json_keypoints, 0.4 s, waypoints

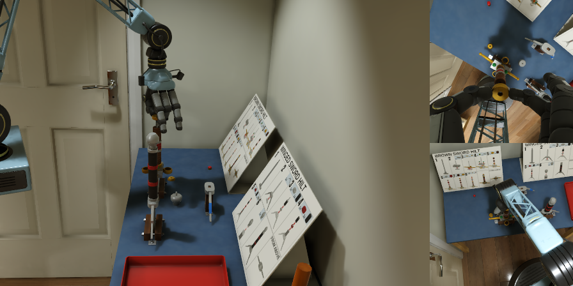R 602 29 284, 0 -1 -100, 14 -99 1, 28, tips 0 -29 157, 30 94 176, 0 23 160, -30 99 175. Camera 113 -1361 791, 42 82 -37, 90 -44 4
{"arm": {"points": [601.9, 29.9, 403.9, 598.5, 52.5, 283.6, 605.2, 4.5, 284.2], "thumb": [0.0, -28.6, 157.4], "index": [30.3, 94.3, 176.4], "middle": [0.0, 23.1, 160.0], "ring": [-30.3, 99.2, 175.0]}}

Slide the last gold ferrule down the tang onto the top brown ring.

{"arm": {"points": [601.4, 30.2, 396.3, 599.1, 45.6, 276.1, 603.8, 12.1, 276.5], "thumb": [0.0, -25.7, 156.4], "index": [30.3, 95.1, 176.2], "middle": [0.0, 17.7, 158.0], "ring": [-30.3, 99.1, 175.0]}}
